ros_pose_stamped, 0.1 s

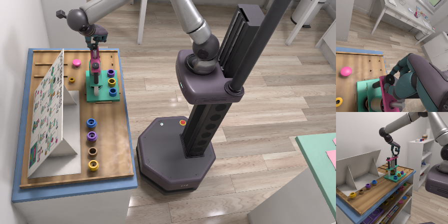R 521 -117 225, 0 -1 -100, -60 -80 1, 12, tips 16 28 124, 15 65 125, 6 45 62, -10 43 56, -22 41 51. Base. Camera 546 880 1116, -25 -55 -79, -97 19 17
pose: {position: {x: 0.5214, y: -0.1169, z: 0.2249}, orientation: {x: 0.949, y: -0.315, z: 0.002, w: 0.006}}
gripper: {position: 0.0122}
thumb: {thumb_x: 0.0163, thumb_y: 0.0278, thumb_z: 0.1235}
index: {index_x: 0.0150, index_y: 0.0654, index_z: 0.1252}
middle: {middle_x: 0.0061, middle_y: 0.0446, middle_z: 0.0625}
ring: {ring_x: -0.0099, ring_y: 0.0426, ring_z: 0.0557}
little: {little_x: -0.0216, little_y: 0.0414, little_z: 0.0512}
base: {forward: 0.0000, left: 0.0000, turn_left: 0.000}

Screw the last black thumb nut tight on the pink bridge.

pose: {position: {x: 0.5222, y: -0.1160, z: 0.2254}, orientation: {x: 0.950, y: -0.313, z: 0.000, w: 0.005}}
gripper: {position: 0.0120}
thumb: {thumb_x: 0.0153, thumb_y: 0.0258, thumb_z: 0.1235}
index: {index_x: 0.0149, index_y: 0.0666, index_z: 0.1251}
middle: {middle_x: 0.0061, middle_y: 0.0447, middle_z: 0.0624}
ring: {ring_x: -0.0100, ring_y: 0.0428, ring_z: 0.0553}
little: {little_x: -0.0208, little_y: 0.0406, little_z: 0.0520}
